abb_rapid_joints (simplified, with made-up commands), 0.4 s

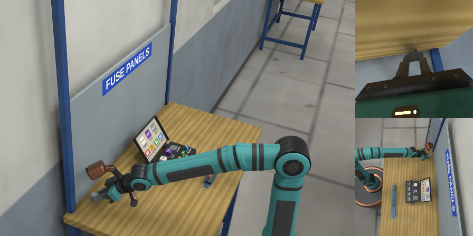R joints 9 -1 116 -12 15 14, 778 -130 897, 74 -18 -64, 23 97 -1, 25. Camera 617 1121 2108, -8 -83 -55, -100 4 9
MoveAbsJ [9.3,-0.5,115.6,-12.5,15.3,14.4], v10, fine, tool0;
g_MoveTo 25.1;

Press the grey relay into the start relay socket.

MoveAbsJ [12.0,-8.2,121.6,-4.1,16.4,4.6], v200, fine, tool0;
g_MoveTo 0.4;
